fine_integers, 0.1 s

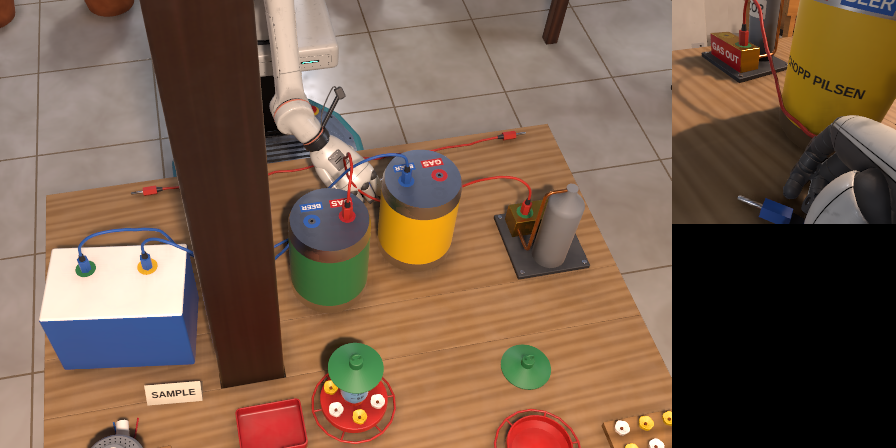R 564 182 9, -19 36 -92, 89 46 -1, 18, tips 25 39 155, 24 94 157, 9 62 105, -15 57 94, -30 56 84. Base. Camera 1821 -163 1563, -59 13 -79, 19 98 1
56449,18151,852,-14460,-23615,-2945,1761,2455,3921,15480,2429,9416,15695,905,6208,10524,-1455,5701,9388,-3046,5594,8408,0,0,0

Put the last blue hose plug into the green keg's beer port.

56213,18401,147,-14467,-23686,-3061,1720,2460,3989,15481,2423,9334,15693,903,6218,10525,-1462,5710,9352,-3006,5585,8421,-7,-14,-1
